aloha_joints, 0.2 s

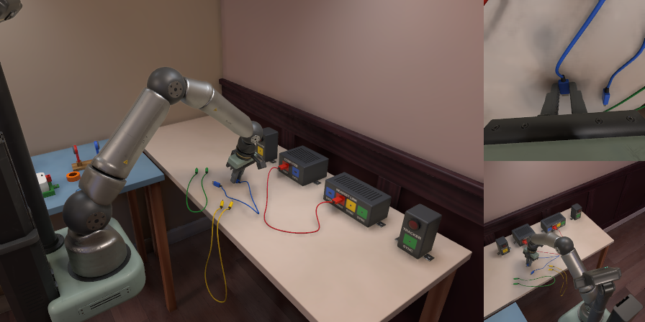R joints -8 39 -3 93 27 54 -115, 580 127 15, -8 34 -94, -98 -22 0, 16. Torso joints 393. Camera -64 -844 698, 50 73 -46, 82 -57 -1
[-0.134, 0.673, -0.058, 1.629, 0.479, 0.948, -2.010, 0.15, 0.393]

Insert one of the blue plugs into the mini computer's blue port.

[-0.147, 0.644, -0.076, 1.627, 0.484, 0.972, -1.979, 0.05, 0.392]
